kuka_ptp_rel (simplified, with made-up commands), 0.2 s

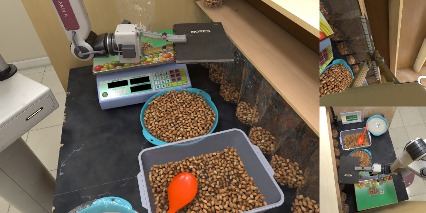R joints -63 47 129 32 -85 88, 429 475 215, 86 51 -3, 2 1 100, 13. Camera 721 -41 548, -43 57 -70, 84 54 -7

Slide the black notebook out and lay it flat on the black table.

PTP_REL {A1 -4.13, A2 -2.46, A3 3.97, A4 10.71, A5 1.92, A6 0.94}
GRIP(0.0)
